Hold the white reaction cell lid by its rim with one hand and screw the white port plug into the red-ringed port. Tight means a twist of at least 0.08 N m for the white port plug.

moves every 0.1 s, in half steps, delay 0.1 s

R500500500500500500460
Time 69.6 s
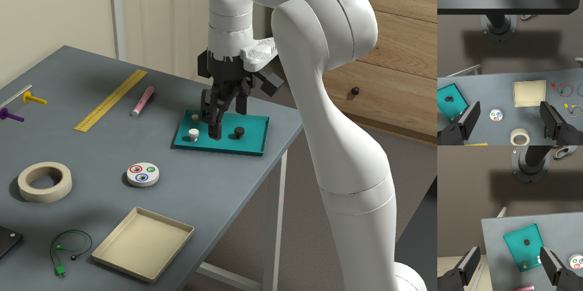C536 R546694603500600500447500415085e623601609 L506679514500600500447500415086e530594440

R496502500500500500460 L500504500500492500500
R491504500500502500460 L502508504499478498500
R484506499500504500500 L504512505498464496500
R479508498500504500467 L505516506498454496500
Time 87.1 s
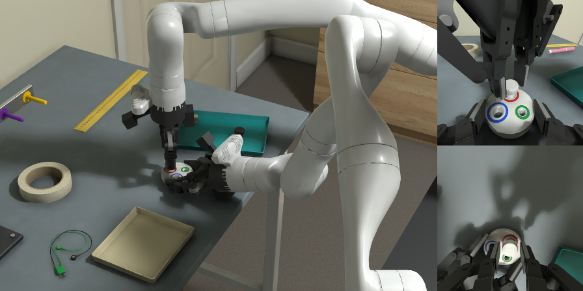C536 R475738568500600500478500598031e553650578 L479746565421537549553500585069e559640516

R500502500500450500500
R500500500500450500500
R500500500500450500500
R500500500500450500500
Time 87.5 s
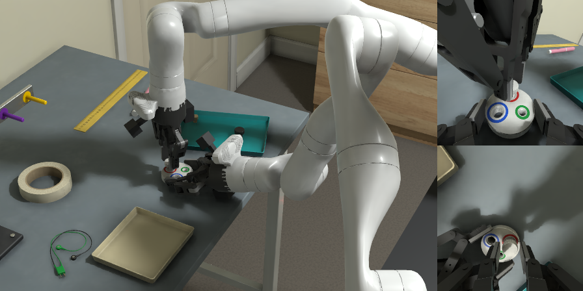C536 R475738568500600500443500582031e553651579 L479746565421537549553500585069e559640516

R500500500500448500500
R500500500500448500500e499510512
R500500500500450500500
R500500500500450500500
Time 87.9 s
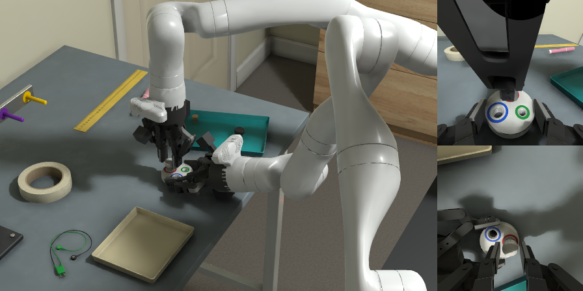C536 R475738567500600500418500557031e553652581 L479746565421537549553500585069e559640516

R500500500500450500500
R500502500499450498500
R500502500499448498500
R500500500500448500500
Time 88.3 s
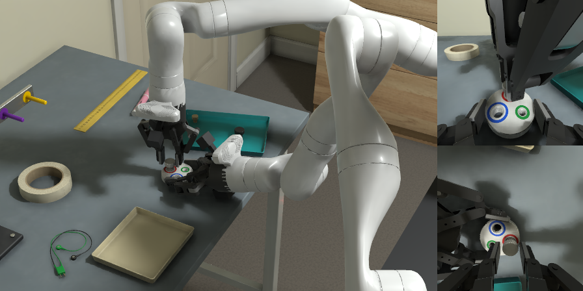C536 R475739568500600499401501516031e552654582 L479746565421537549553500585069e559640516

R500498500500450500500
R500498500500450500500
R500500500500450500500
R500502500500452500500
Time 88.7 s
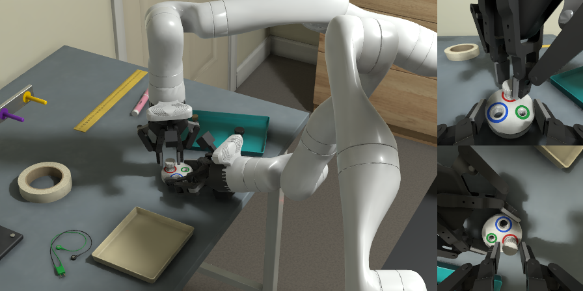C536 R475738568500600500403500477031e552654583 L479746565421537549553500585069e559640516

R500500500500470500500
R500500500500490500500
hold
hold
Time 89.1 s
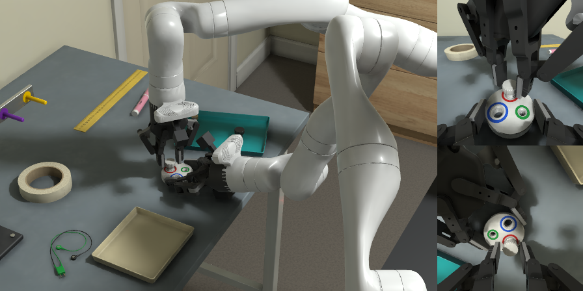C536 R475738568500600500407500464031e552654583 L479746565421537549553500585069e559640516

R500500500500502500487
hold
R500500500500504500500
R500500500500510500500
R500500500500526500500
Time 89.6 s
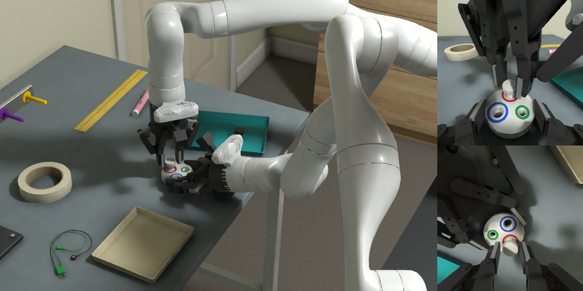C536 R475739568500600500406500467029e552654583 L479746565421537549553500585069e559640516

R500500500500544500500
R500500500500552500500
R500500500500554500500
R500500500500554500500
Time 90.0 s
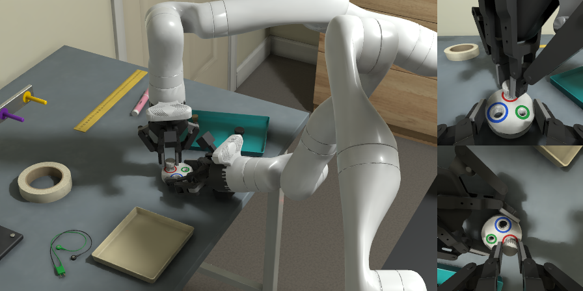C536 R475739568500600499400500494023e552654582 L479746565421537549553500585069e559640516

R500500500500552500490
R500500500500552500500
R500500500500552500500
R500500500500552500500
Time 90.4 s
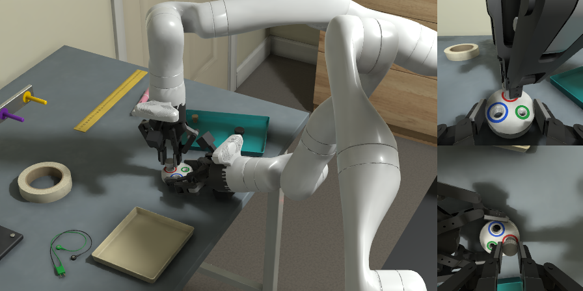C536 R475739568500600499408500539023e552652581 L479746565421537549553500585069e559640516

R500500500500552500500
R500500500500552500500
R500500500500552500500e500500500
R500500500500554500500
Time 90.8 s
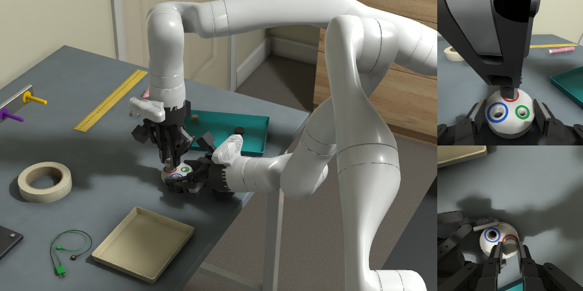C536 R475739568500600499427500569023e553652580 L479746565421537549553500585069e559640516

R500500500500554500500
R500500500500552500500
R500500500500552500500
R500500500500552500500
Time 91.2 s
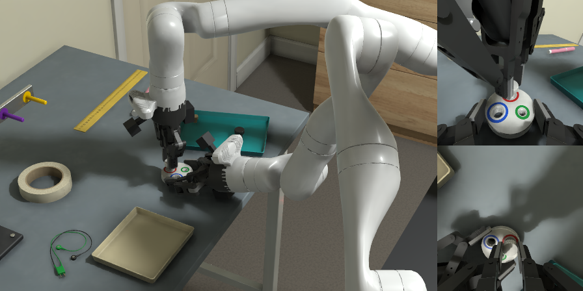C536 R475739568499600499466500594023e553651579 L479746565421537549553500585069e559640516

R500500500500552500500
R500500500500552500500
R500500500500552500500
R500500500500552500500
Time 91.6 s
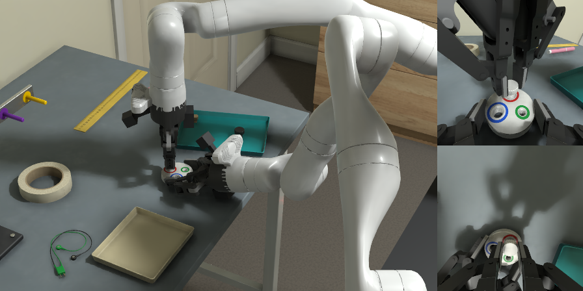C536 R475739568499600500500500600023e553650578 L479746565421537549553500585069e559640516

R500500500500554500500
R498500501500554500500
R499500503500552500500
R501500502500552500500
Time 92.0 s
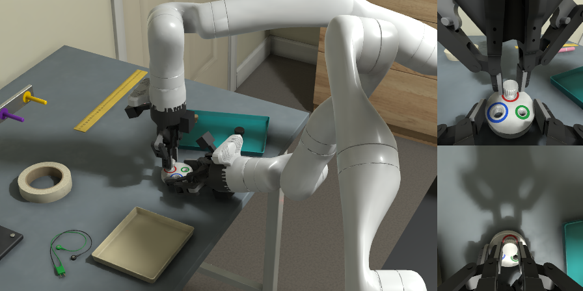C536 R475739567499600500541500591023e553650576 L479746565421537549553500585069e559640516

R501500502500552500500
R500500500500552500500
R500500500500552500500
R500500500500552500500e500502500
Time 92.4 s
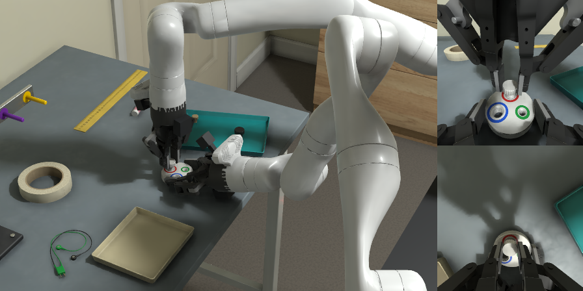C536 R475739568499600500573500568023e553649575 L479746565421536550553500585069e559640516

R500500500500552500500
R499500503500554500500
R499500503500554500500
R500500500500552500500
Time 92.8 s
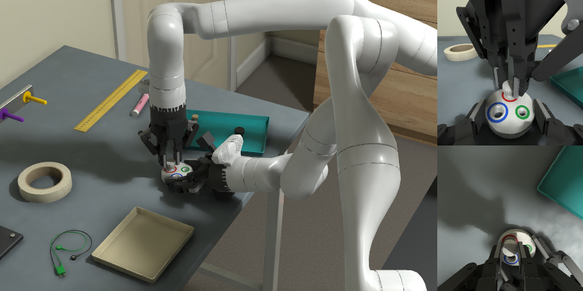C536 R475739568500600500594500533023e553649574 L479746565421537550553500585069e559640516

R500500500500552500500
R500500500500552500500
R500500500500552500500
R501500502500552500500
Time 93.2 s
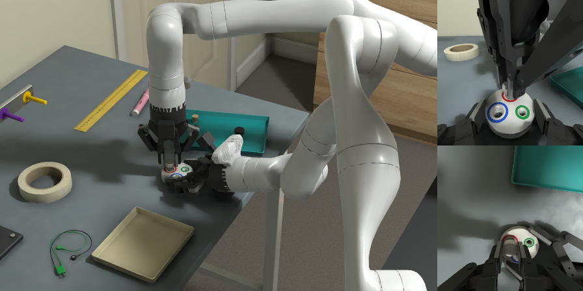C536 R475739568500600500600500493023e553649572 L479746565421536550553500585069e559640516

R501500502500552500500
R501500502500552500500
R500500500500552500500
R500500500500554500500
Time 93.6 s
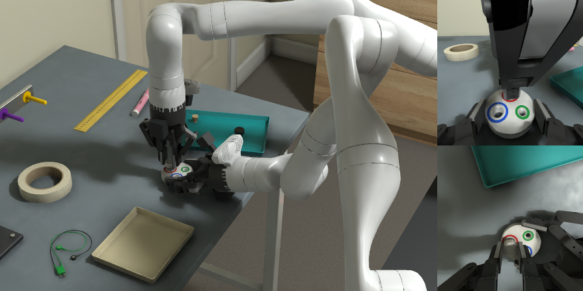C536 R475739568500600500586500450023e553649570 L479746565421537550553500585069e559640516

R500500500500554500500
R500500500500552500500
R500500500500548500500
R500500500500530500500
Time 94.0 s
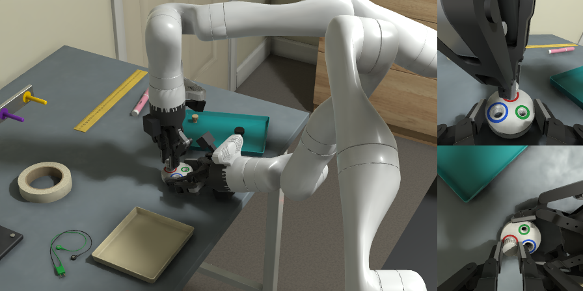C536 R475739568500600500559500419023e553649569 L479746565421537550553500585069e559640516

hold
hold
R501500502500498500510
R501500502500498500508
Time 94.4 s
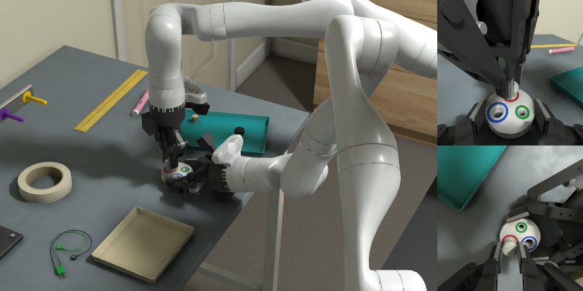C536 R475739567500600500552500415023e553649569 L479746565421537549553500585069e559640516

R501500502500496500500
R501500502500490500500
R499500498500474500500
R499500498500456500500
